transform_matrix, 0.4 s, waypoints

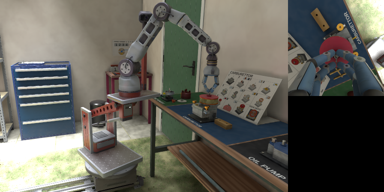R 771 257 184, 0 0 -100, -76 -65 0, 1, tips 19 -9 147, 18 8 147, -18 10 146, -18 -8 146. Base. Camera 1515 -885 473, -75 62 -25, 63 77 1
matrix: 0.647 -0.763 0.001 0.771 -0.763 -0.647 0.002 0.257 -0.001 -0.002 -1.000 0.184; gripper: 0.001; thumb: 0.019 -0.009 0.147; index: 0.018 0.008 0.147; middle: -0.018 0.010 0.146; ring: -0.018 -0.008 0.146
base: 0.000 0.000 0.000

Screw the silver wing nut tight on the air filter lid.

matrix: 1.000 0.001 -0.001 0.770 0.001 -1.000 0.002 0.256 -0.001 -0.002 -1.000 0.189; gripper: 0.011; thumb: 0.019 -0.014 0.147; index: 0.018 0.013 0.147; middle: -0.018 0.013 0.147; ring: -0.018 -0.013 0.146
